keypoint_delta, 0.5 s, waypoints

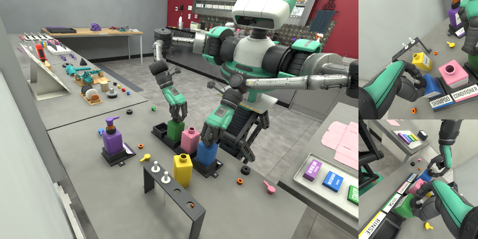R 22 406 667, 0 100 0, 76 1 -65, 27, tips 15 25 124, 24 67 125, 6 68 126, -9 40 62, -21 39 56. L 149 409 526, 1 100 0, 67 -1 74, 28, tips 16 -25 124, 23 -69 125, 6 -68 125, -10 -40 61, -21 -40 55. Base. Camera 561, 4 53 84, 100 -8 0

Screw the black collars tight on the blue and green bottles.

R501501500535500502468500499t503523493i498488496m500487495r500500497l500500498 L501501499498500468497500535t500480494i499510498m499509497r500500497l500500497 B500500500
